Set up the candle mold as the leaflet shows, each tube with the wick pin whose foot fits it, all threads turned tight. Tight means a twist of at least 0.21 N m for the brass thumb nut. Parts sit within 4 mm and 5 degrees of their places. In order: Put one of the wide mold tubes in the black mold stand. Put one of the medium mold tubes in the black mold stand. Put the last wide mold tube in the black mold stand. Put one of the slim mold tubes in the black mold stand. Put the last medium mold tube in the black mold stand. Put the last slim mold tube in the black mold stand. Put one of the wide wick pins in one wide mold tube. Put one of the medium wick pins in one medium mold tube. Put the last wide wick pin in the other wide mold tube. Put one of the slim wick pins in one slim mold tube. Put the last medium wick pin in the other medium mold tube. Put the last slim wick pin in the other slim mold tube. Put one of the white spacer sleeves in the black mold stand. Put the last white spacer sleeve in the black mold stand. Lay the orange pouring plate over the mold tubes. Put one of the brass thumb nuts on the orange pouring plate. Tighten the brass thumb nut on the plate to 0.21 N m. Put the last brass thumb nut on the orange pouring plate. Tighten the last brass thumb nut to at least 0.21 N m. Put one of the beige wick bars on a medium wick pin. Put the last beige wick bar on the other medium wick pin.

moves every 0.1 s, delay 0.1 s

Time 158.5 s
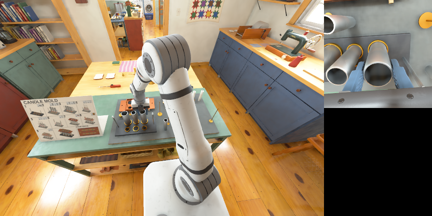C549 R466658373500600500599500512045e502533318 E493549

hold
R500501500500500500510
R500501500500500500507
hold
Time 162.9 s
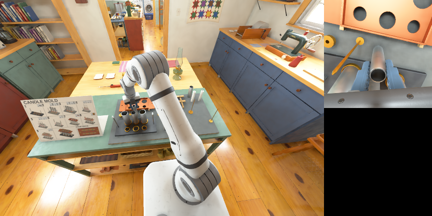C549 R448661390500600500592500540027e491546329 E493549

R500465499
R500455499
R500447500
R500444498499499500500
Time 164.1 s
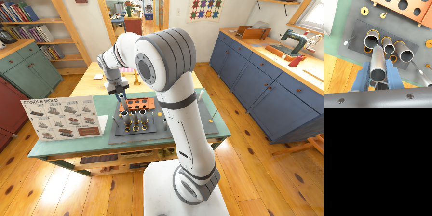C549 R440619364500600501581500559027e501526302 E493549

R492541473499494500500
R496550488500497500500
R499552497
R500547500
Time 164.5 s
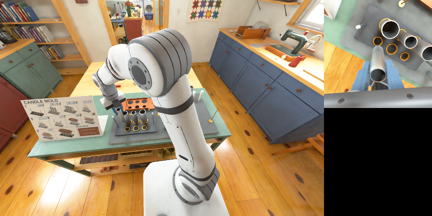C549 R437633355500600500576500565027e497528302 E493549

R501534499500500500500
R500522500
R500511500
hold
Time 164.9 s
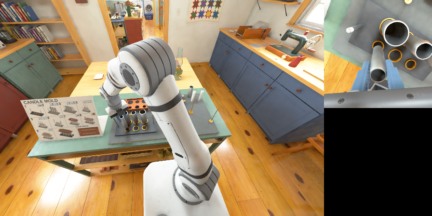C549 R437649354500600500576500565027e492532306 E493549

hold
hold
hold
R500506500
R501513500
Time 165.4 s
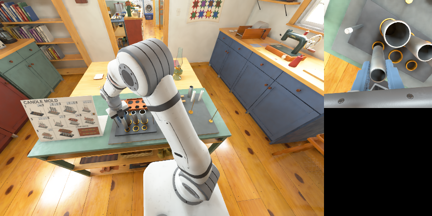C549 R437650355500600500576500565027e491533307 E493549

R501516500
R500513500
R500510500
R500508500
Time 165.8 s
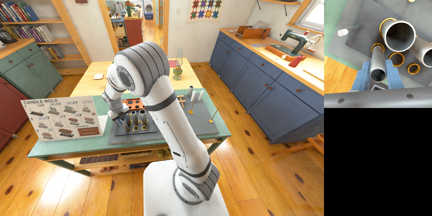C549 R437656355500600500576500565027e488535309 E493549

R500507500
R500506499
hold
R500501500
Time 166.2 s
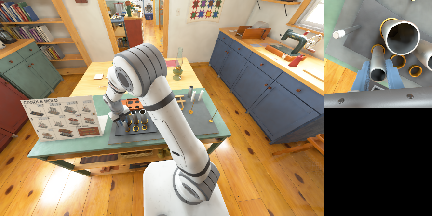C549 R437659354500600500576500565027e487536310 E493549

hold
hold
R500501500500500500510
R500501500500500500508
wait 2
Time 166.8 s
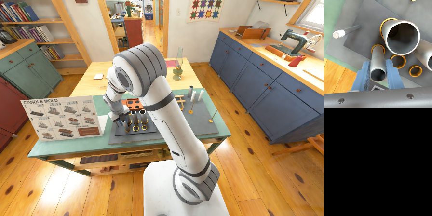C549 R437659355500600500576500565031e487536310 E493549

hold
hold
R500491500
R501480500
R503466501
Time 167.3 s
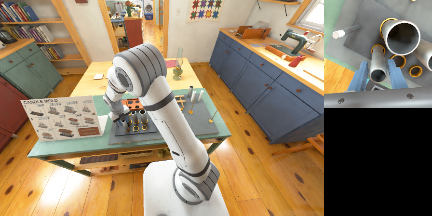C549 R437657354500600500576500565035e489535309 E493549

R507459505
R518461514500501500500
R531470523500502500521
R540484529500502500500
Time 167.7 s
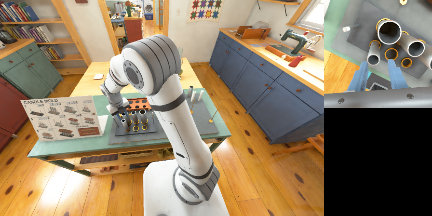C549 R442641358500600500576500565035e498529305 E493549

R544495531500502500500
R546500532500502499500
R546501533500502499500
R546501533500502499500
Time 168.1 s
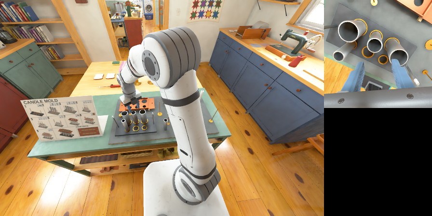C549 R458639369500600500578500563052e504528308 E493549

R545501533500502500500
R545501533501503500500
R546501533
R546501533500502499500
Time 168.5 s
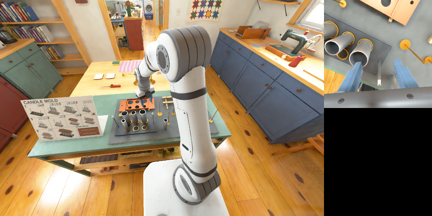C549 R477639383499600500580501560056e511529314 E493549

R546501532500502499500
R546501533500503499500
R545501533
R545501532501502500500
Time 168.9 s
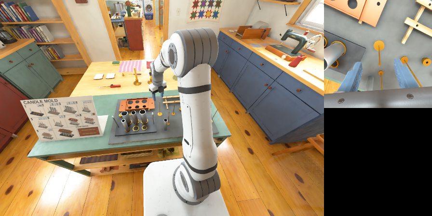C549 R496640396500600500582500558056e518531321 E493549

R546502532501502500500
R546501532500503500500
R545501533
R545501533500502499500
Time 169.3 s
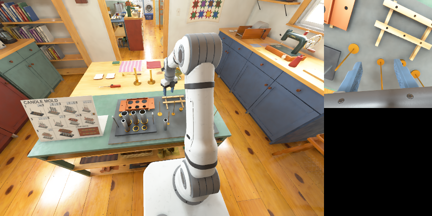C549 R515640410499600500584501555056e525536330 E493549

R546501532501502499500
R546501532501503500500
R546501533
R546501533500502499500
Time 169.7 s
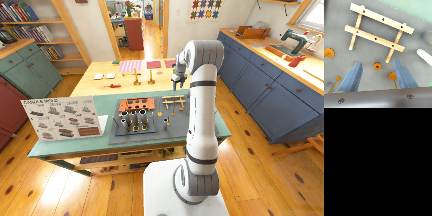C549 R536641425499600500586501552056e535545342 E493549

R545501532500502499500
R545502532500503500500
R544503531
R538511527501502500500
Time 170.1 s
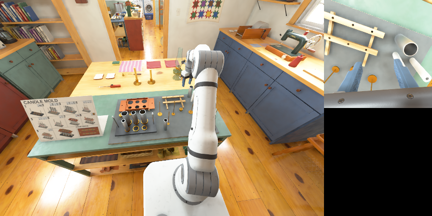C549 R555641439499600499587501549056e544558352 E493549

R529519521501502499500
R517522512
R507518505
R501510501
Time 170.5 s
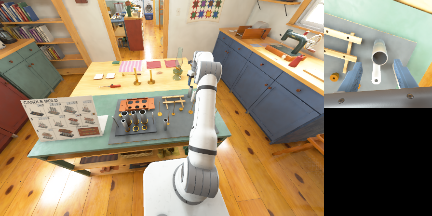C549 R565648446500600500588500547056e548567357 E493549

hold
hold
hold
hold
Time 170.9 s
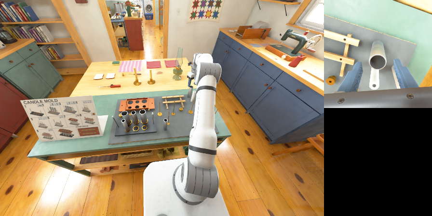C549 R566650446500600500588500547056e549568358 E493549

hold
R500509499
R500518499
R500523499
R500521500
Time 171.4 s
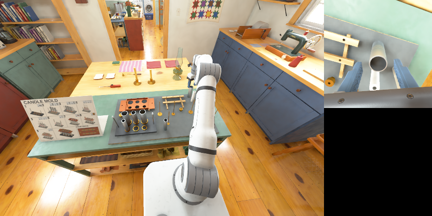C549 R566655446500600500588500547056e549570358 E493549

R500516499
R500511499
R500505500
hold
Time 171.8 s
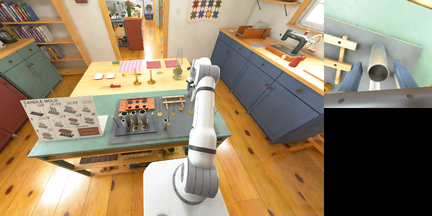C549 R566661446500600500588500547056e549572359 E493549

hold
R500499500500500500469
hold
hold
